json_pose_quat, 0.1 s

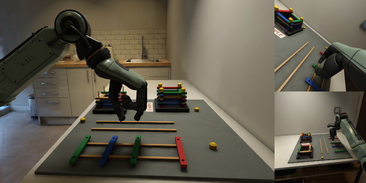R 592 80 94, 0 1 -100, 100 -4 0, 11, tips 19 35 148, 21 78 150, 8 52 90, -13 48 79. Base. Camera 605 -366 284, 2 96 -26, 100 -3 -2
{"arm": {"position": [0.592, 0.080, 0.094], "rotation": [0.004, -0.719, -0.695, -0.002], "gripper": 0.011, "thumb": [0.019, 0.035, 0.148], "index": [0.021, 0.078, 0.150], "middle": [0.008, 0.052, 0.090], "ring": [-0.013, 0.048, 0.079]}, "base": [0.000, 0.000, 0.000]}

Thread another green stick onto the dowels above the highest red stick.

{"arm": {"position": [0.605, 0.047, 0.079], "rotation": [0.000, -0.761, -0.649, -0.002], "gripper": 0.010, "thumb": [0.020, 0.034, 0.148], "index": [0.021, 0.077, 0.150]}}
